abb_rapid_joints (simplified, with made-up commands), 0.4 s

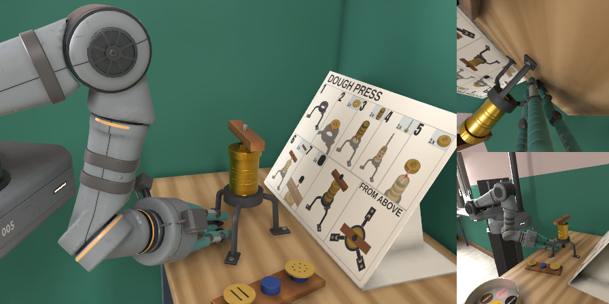R joints 85 -121 66 130 123 97 -128, 388 238 26, 38 84 -38, -15 -35 -92, 22. Torso joints 709. Base. Camera 525 -483 438, -16 93 -34, 98 17 1
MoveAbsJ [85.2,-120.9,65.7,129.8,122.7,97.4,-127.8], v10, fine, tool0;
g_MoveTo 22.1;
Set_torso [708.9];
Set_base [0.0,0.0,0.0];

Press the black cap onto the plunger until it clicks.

MoveAbsJ [95.5,-117.0,57.5,141.0,109.5,97.7,-133.1], v200, fine, tool0;
g_MoveTo 12.1;
